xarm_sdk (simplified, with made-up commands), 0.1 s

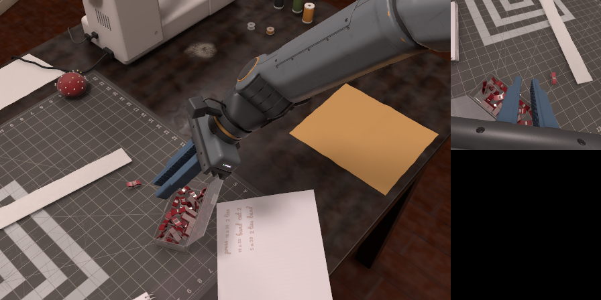R 419 611 977, -13 65 -75, 98 21 2, 17. Camera -87 519 1682, 64 -2 -77, -3 -100 0
arm.set_servo_cartesian([419.3, 610.9, 977.3, 178.7, -41.5, 103.2])
arm.set_gripper_position(113)

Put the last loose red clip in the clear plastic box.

arm.set_servo_cartesian([455.7, 638.3, 976.5, 178.3, -42.6, 104.5])
arm.set_gripper_position(226)
